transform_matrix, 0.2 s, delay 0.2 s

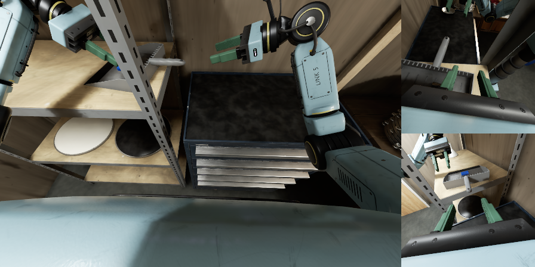R 512 -33 1133, 22 89 -39, 97 -23 3, 60. L 475 241 1139, -11 -79 -60, -99 16 -3, 46. Camera 92 2 1338, 55 2 -83, 3 -100 0
right matrix: 0.061 0.973 0.225 0.512 0.387 -0.231 0.893 -0.033 0.920 0.032 -0.390 1.133; gripper: 0.060
left matrix: -0.122 -0.986 -0.113 0.475 -0.591 0.164 -0.790 0.241 0.797 -0.029 -0.603 1.139; gripper: 0.046

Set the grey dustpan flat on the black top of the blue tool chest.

right matrix: 0.083 0.982 0.169 0.540 0.518 -0.187 0.835 0.058 0.851 0.019 -0.524 1.127
left matrix: -0.111 -0.985 -0.135 0.398 -0.612 0.175 -0.772 0.283 0.783 -0.003 -0.622 1.136
